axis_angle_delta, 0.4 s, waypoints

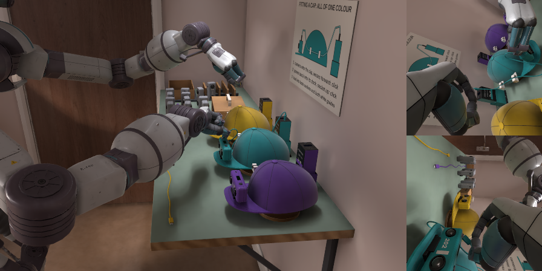R 850 14 136, 83 29 -48, -22 96 20, 0, tips 24 49 134, 28 66 136, 9 54 92. L 916 183 244, 55 10 -83, -38 92 -14, 0, tips 24 -50 133, 29 -66 135, 9 -55 86. Base. Camera 669 -1065 573, 9 92 -39, 100 -9 0

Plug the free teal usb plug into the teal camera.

right position: 0.0 -0.1 -0.4; rotation: 0.00 0.01 -1.00 12.1; thumb: 0.0 0.1 -0.1; index: 0.0 -0.3 -0.1; middle: 0.0 0.0 -0.4
left thumb: 0.0 -0.2 0.0; index: -0.1 0.2 0.0; middle: 0.0 0.0 -0.1
base: 0.0 0.0 0.0
